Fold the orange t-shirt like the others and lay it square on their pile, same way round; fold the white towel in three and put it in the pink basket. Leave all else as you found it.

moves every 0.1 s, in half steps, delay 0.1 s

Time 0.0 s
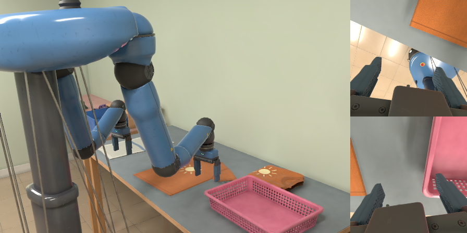C515 R525665599500600500573500432094e484617531 L423654665500600500573500432094e396620595

hold
R499500501500498500500 L501500501500498500500
R494500503500494500497 L503504503500494500497
R490498507500490500500 L503506503500490500500
R487498510500488500495 L506508503500488500495
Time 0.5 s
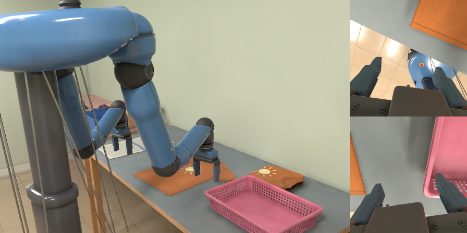C515 R523665600500600500576500435091e484617531 L424655666500600500576500435094e396620595

R483500511500484500500 L508512506500484500500
R480502514500480500496 L508514509500480500500
R477500517500476500500 L510516510500476500496
R473500518500472500496 L513518510500472500492
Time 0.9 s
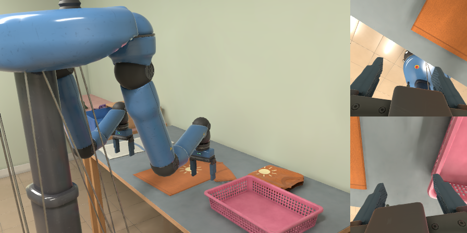C515 R520665602500600500584500445085e483616532 L426657667500600500584500445085e397620596

R470502518500470500500 L513518510500470500500
R470502518500470500497 L514520512501470499497
R471502519500470500500 L514520512501470499500
R470502521501470501496 L514520512500470500496
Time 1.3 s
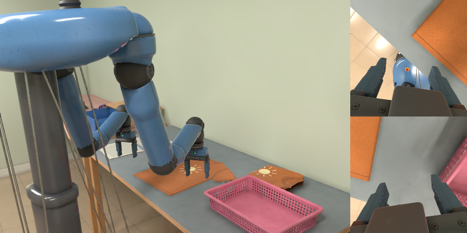C515 R513665607501600500595499468078e481616534 L429662670500600500595500468078e398619598

R469502519501468501500 L514520512500470500500
R470502518500468500496 L514520512500470500496
R471504519500470500500 L514520512500468500500
R471508519500470500496 L513522510500468500496
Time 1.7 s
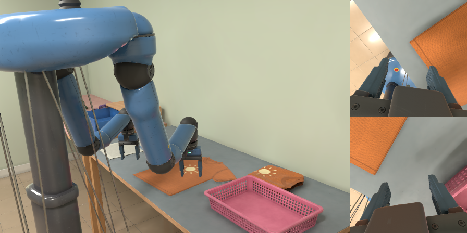C515 R506666611500600500600500491070e480615536 L432667672500600500600500492070e400619601

R469510519500468500500 L514522512501470499500
R470512518500470500497 L514520512501470499497
R470516518500470500500 L514520512500470500500
R470520518500468500496 L514520512500470500496
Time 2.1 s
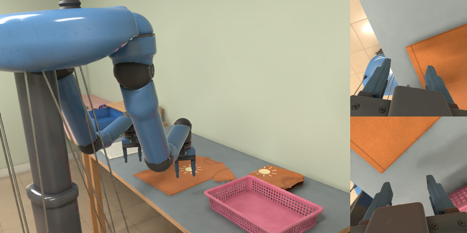C515 R500668615500600500599500512063e478615538 L435671675500600500599500512063e401618602

R470522518500468500500 L514520512500468500500
R470522518501470501496 L514520512501468499496
R470524518501470501500 L513520510500470500500
R471526517500470500500 L513520510500472500500
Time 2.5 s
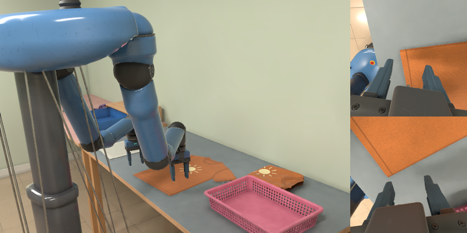C515 R494673619500600500594500535055e476614541 L438676677500600500593500536055e403617605

R473526515500472500500 L513518510500472500500
R476522512500476500496 L511516509500476500496
R480518511500480500500 L508512509501480499500
R483516508500484500500 L507510507501482499500
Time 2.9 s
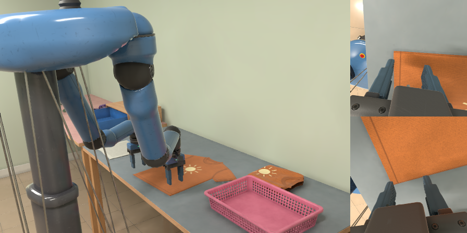C515 R488679623500600500584500555051e474612544 L440680680500600500584500555051e405615609

R486514505501486501500 L507508504500486500500
R491510506501490501500 L506506503500490500500
R494506503500494500500 L501504501500494500500
hold
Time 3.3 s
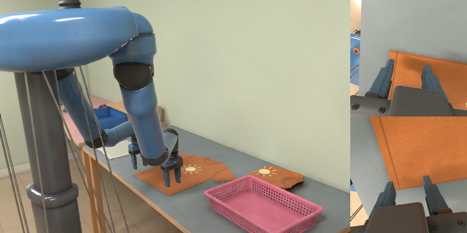C515 R486682624500600500579500561051e474612545 L441682680500600500579500561051e406614610

hold
R500500500 L500500500
R501510496 L499510493
R502520493 L496518484
R500524489 L495524480
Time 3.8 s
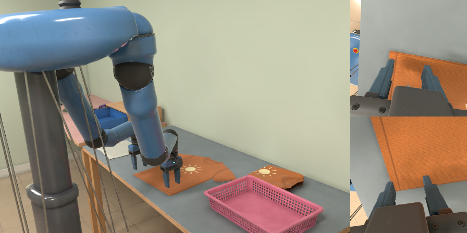C515 R485684623500600500579500561051e474612545 L441684680500600500579500562051e405615609

R500520489 L496522482
R502512493 L497512489
hold
R500500500 L500500500
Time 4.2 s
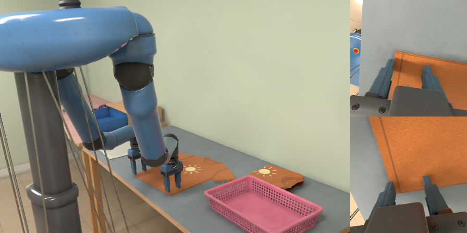C515 R486687622500600500579500561051e474612544 L441687677500600500579500562051e404616607

hold
hold
R499502499 L500502500
hold
R500504500 L499502499
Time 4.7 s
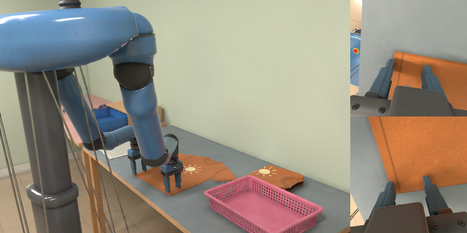C515 R486687622500600500579500561051e474612544 L441688677500600500579500562051e404616607

R500504500
R500504500 L500502500
R500504500 L500502500
R500504500 L500502500
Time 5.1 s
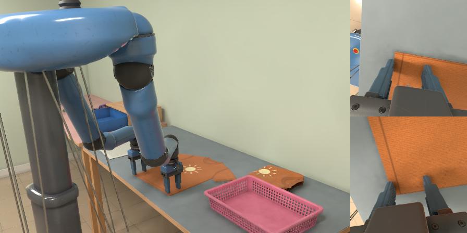C515 R486689622500600500579500561051e474612545 L440688677500600500579500562051e404616607

R500504500 L500502500
R500504500 L500502500
R500504500 L500502500
R500506500500500500497 L500502500
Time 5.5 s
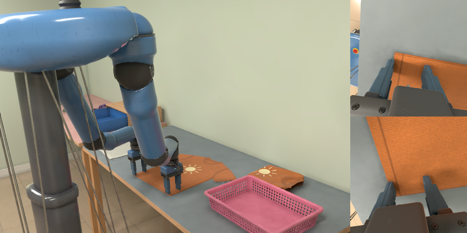C515 R486690622500600500579500561051e474612545 L440689677500600500579500562051e404616607

R500506500500500500509 L500502500
hold
hold
hold
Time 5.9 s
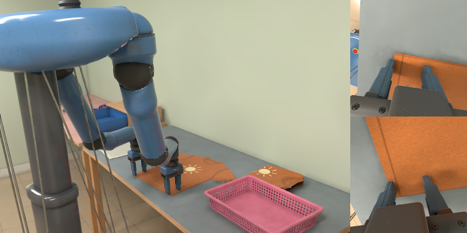C515 R486690622500600500579500561049e474612545 L440689677500600500579500562051e405616607

hold
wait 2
L501502501
L506506503
R499506499 L506506503
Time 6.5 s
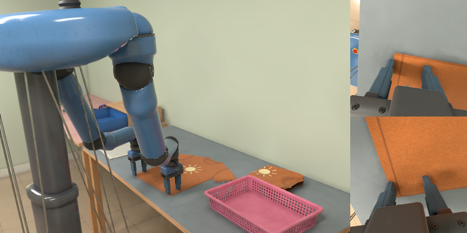C515 R486690622500600500579500561050e474612545 L441690677500600500579500562051e405615608

L503504503500500500497
L501506501500500500509
L500508500
L500508500
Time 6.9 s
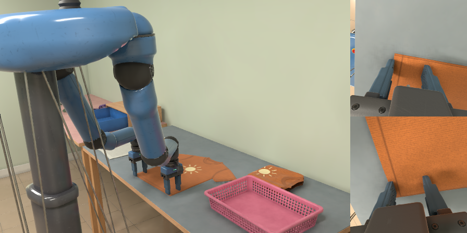C515 R486690622500600500579500561050e474612545 L441690677500600500579500562048e405615608

R500506500500500500500
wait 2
R500506500500500500490 L499506499500500500490
R500506500500500500490 L499506499500500500490
R499506499500500500490 L500508500500500500490
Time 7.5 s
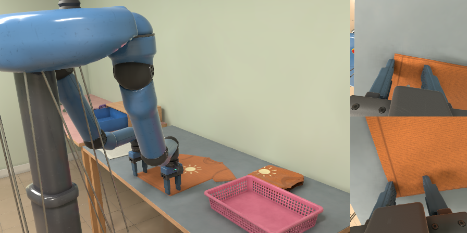C515 R486690622500600500579500561050e474612545 L441690677500600500579500562050e405615608

R500506497500500500494
R501506499500500500504
L499508499500500500504
R501506499499500499493 L499508499500500500496
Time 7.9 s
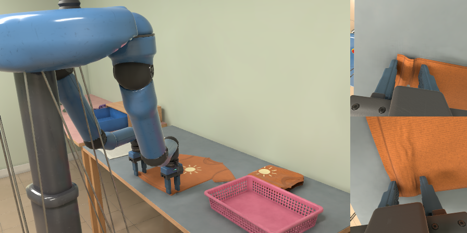C515 R486690622499600501579500561044e474612545 L441690677500600500579500562040e405615608

R499506499499500499490
R499506499500500500490
R501506499500500500496
R501506499500500500503
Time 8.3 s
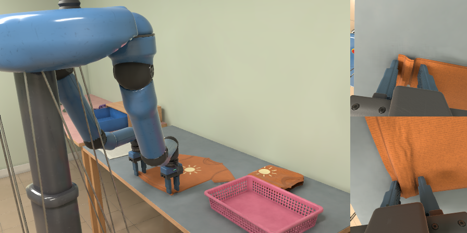C515 R485690622500600501579500561034e474612545 L441690677500600500579500562036e405615608

hold
R501508499499500499491 L500508500500500500492
hold
R500508497500500500490
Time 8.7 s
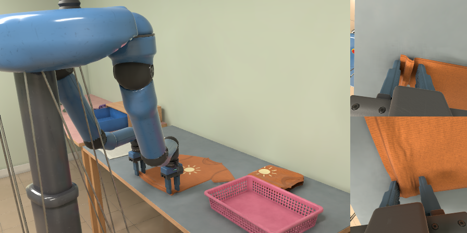C515 R486690622500600501579500561037e474612545 L441690677500600500579500562028e405615608

R500508497500500500497
R501506499
hold
R500508500499500499492 L499508499500500500494
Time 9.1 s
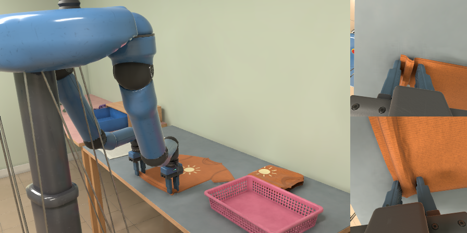C515 R486690622500600501579500561030e474612545 L441690677500600500579500562028e405615608

hold
hold
hold
R501506499 L500508500500500500490
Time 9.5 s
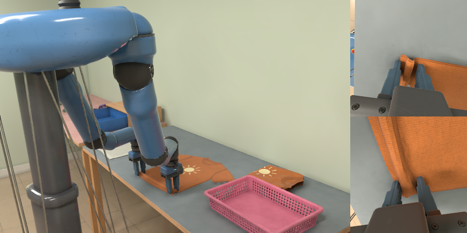C515 R485690622500600500579500561023e474612545 L441690677500600500579500562023e405615608

hold
R501506499500500500494 L500508500500500500503
hold
R500508500
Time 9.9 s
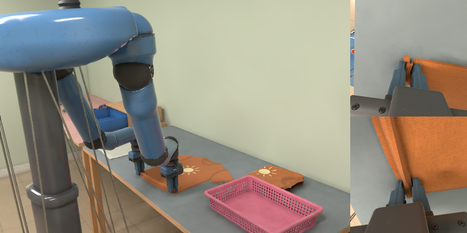C515 R486690622500600501579500561017e474612545 L441690677500600500579500562015e405615608

hold
R501506499500500500494 L499506499500500500492
L499508499
L500508500500500500492
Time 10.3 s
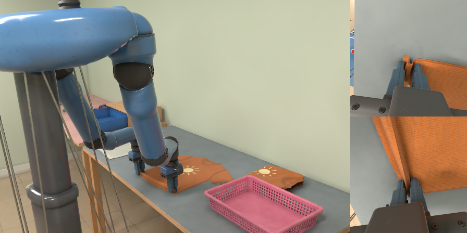C515 R486690622500600501579500561011e474612545 L441690677500600501579499562018e405615608

R500508497
hold
hold
R501506499497500500495 L499506499500500500495
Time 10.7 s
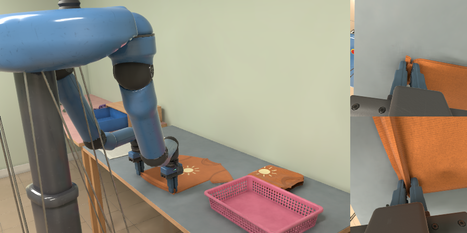C515 R486690622500600501579499561011e474612545 L441690677500600501579499562010e405615608

R500508497497500500495 L499506499500500500495
R500508497500500500495 L499508499
R500506497
hold
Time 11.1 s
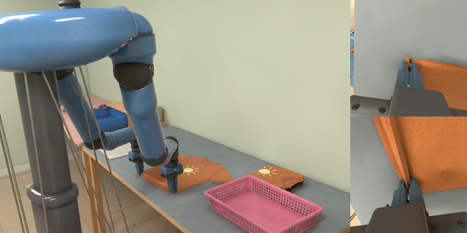C515 R485690622500600501579500561005e474612545 L441690677500600501579499562004e405615608

hold
hold
R501508499499500499490
hold
hold
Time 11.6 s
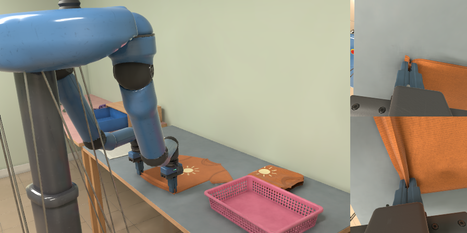C515 R486690622500600501579499561005e474612545 L441690677500600501579499562004e405615608

R501506499
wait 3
R500508497
hold
hold
R501506499499500501500
hold
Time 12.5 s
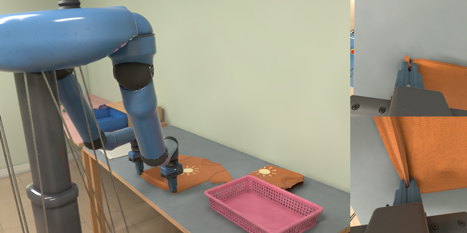C515 R486690622500600501579499561004e474612545 L441690677500600501579499562004e405615608

hold
R500508497
hold
R500506497
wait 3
R500508500
hold
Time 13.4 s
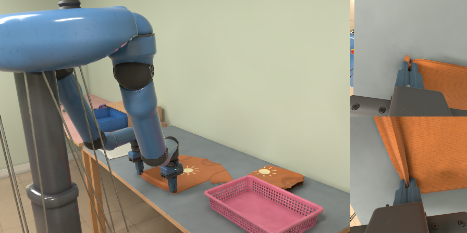C515 R486690622500600501579500561004e474612545 L441690677500600501579499562004e405615608

R500506497
hold
hold
hold
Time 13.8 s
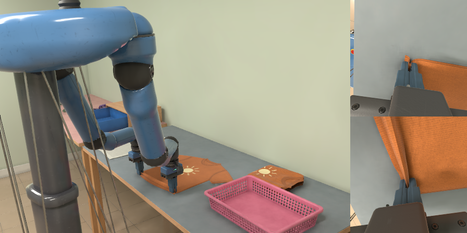C515 R486690622500600501579500561004e474612545 L441690677500600501579499562004e405615608

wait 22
R501500499 L500500500
R500492500500500497500 L500490500
R501480501 L501480501
R503468503503498497500 L501468501501500499500
R504460501504498496500 L501460501503500497500
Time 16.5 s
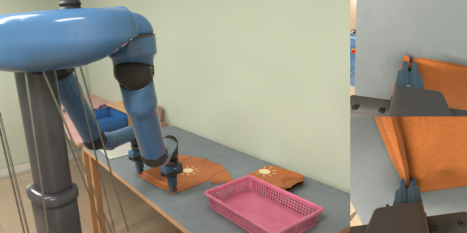C515 R486688622501600501579499561004e474613544 L442688678500600501579499562004e405616607

R503454503504500496500 L504454501503500497500
R504448504506500494500 L506446503501500496500
R504442504506500494500 L506440506501500496500
R506438503509502494500 L507438507506502494500
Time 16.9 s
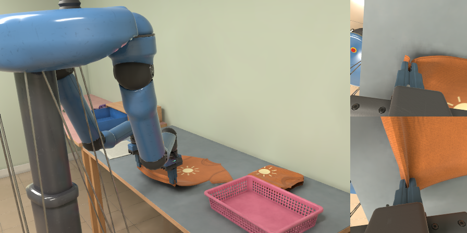C515 R487676623505600505578493562004e473614540 L443676678503600503579496562004e404616606

R508436503513504493500 L510438507510504493500
R510436502514504492500 L513436504511504492500
R513436502516504490500 L517434503513504490500
R516436499516504490500 L518436502511504489500
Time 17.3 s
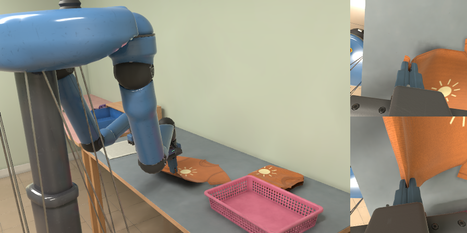C515 R488664624510599513579484559004e472616537 L445664680508599509580488559004e403617604

R514438497516506493500 L521438502510506490500
R514438497516506493500 L523438503511506492500
R511438497516504493500 L523438503513506490500
R509438497516506496500 L521438502511506492500
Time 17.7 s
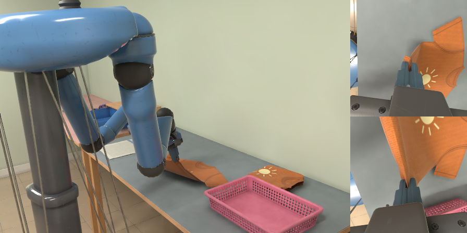C515 R492648623517595526580472553004e472618532 L450648680517597518581476554004e404617603

R504438496520510500500 L521438502511510492500
R502438493523512506500 L524438502513514493500
R496438490522512512500 L524438502513516493500
R492438486522512515500 L525438500513518493500
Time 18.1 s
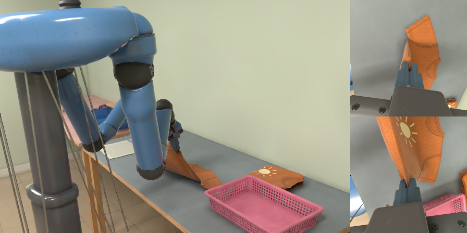C515 R492634622517591539584466542004e472619529 L455635681524594526583466544004e405616605

R489440483524512516500 L527440502513518496500
R486442483525514515500 L527442499513516496500
R485444481524514513500 L527442499513516496500
R483450480520510512500 L525448498511516495500
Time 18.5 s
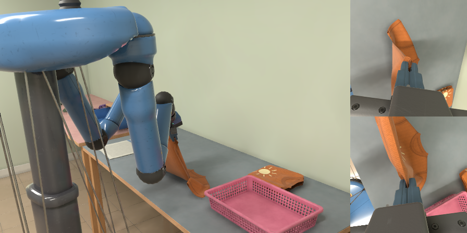C515 R490621618512584553591470527004e471620523 L460622681531590531587460529004e408615608

R485456481517510512500 L523456498510512496500
R485464484515508510500 L518464499509510497500
R487470487513508507500 L516470502507510496500
R489476489508506506500 L513478502506508497500
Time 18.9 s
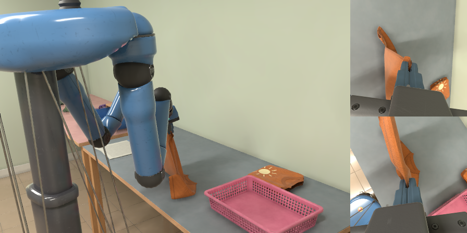C515 R486612614509577563595474518004e471621519 L465612681537586534588456518004e411613610

R492482491507504504500 L508482500504504499500
L504490499501502499500
L501496499
hold
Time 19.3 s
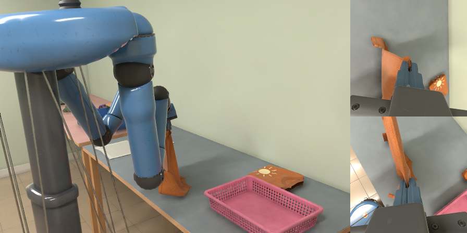C515 R485609613509575566596476514004e470621518 L467609681539585535588454514004e411613611

hold
hold
L500500500
hold
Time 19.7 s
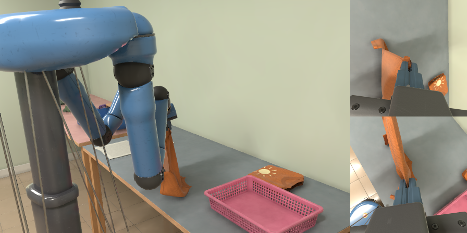C515 R485609613509575566596476514004e470621518 L467609681539585535588454514004e411613611

hold
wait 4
R499496499503502503500 L503498500501502501500
R497494497503502506500 L506494500503504500500
R497492494501500510500 L509492497
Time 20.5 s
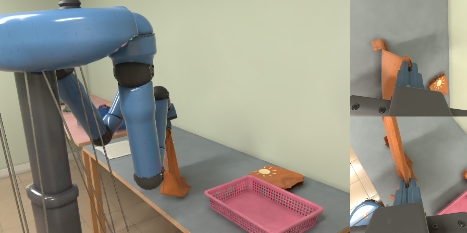C515 R485609613508574566597478513004e470621518 L468609681539585535588454513004e412612611

R497492494501500513500 L510492499501504499500
R494490494503502514500 L513490499503508500500
R494488494504502516500 L516490499503508500500
R493488493504502518500 L517488497504508499500
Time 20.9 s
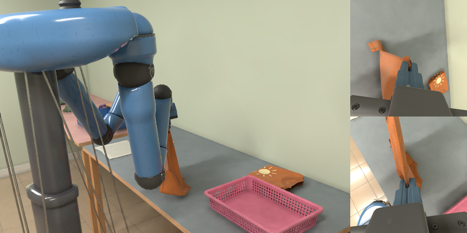C515 R484607612500574568598488513004e471621518 L470607680541584534588454508004e413612612

R492486491505502523500 L520486497506510500500
R492484491505502526500 L523484498506512500500
R492484491504502527500 L526484495506512500500
R490482490505502528500 L526482495506512500500
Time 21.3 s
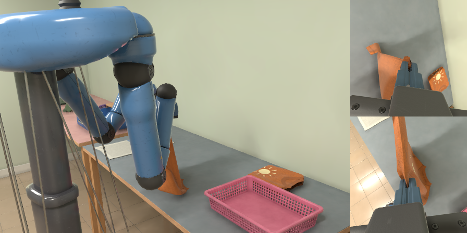C515 R482604610488570570599506511004e472621518 L475604680544583534589453499004e415610613

R489482489507502530500 L527482493506514500500
R489482489507502533500 L527482493507514499500
R489482489507502533500 L526482492507514499500
R490482490507502530500 L524482490506514500500
